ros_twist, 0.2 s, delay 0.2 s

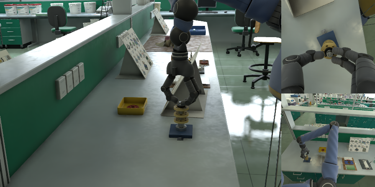R 590 -28 124, -1 1 -100, -74 67 1, 20, tips 0 -22 158, 15 20 160, -15 20 160. Camera 898 1280 590, -11 -95 -30, -99 12 -3

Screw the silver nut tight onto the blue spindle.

twist: {linear: {x: -0.003, y: 0.002, z: -0.002}, angular: {x: 0.01, y: -0.04, z: 1.81}}
gripper: {position: 0.020}
thumb: {thumb_x: 0.000, thumb_y: 0.000, thumb_z: 0.000}
index: {index_x: 0.000, index_y: 0.000, index_z: 0.000}
middle: {middle_x: 0.000, middle_y: 0.000, middle_z: 0.000}
